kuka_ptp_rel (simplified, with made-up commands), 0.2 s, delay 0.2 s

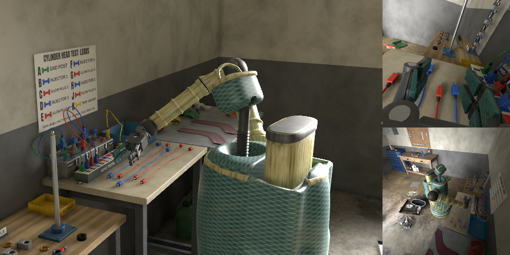R joints 147 31 26 118 43 -50 58, 609 -2 882, -16 93 -33, 99 16 -1, 64. Torso joints 319. Base. Camera -654 1433 1561, 52 -81 -27, -84 -55 2

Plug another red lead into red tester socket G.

PTP_REL {A1 -1.07, A2 -0.40, A3 0.53, A4 -0.08, A5 0.16, A6 0.28, A7 -0.58}
GRIP(26.8)
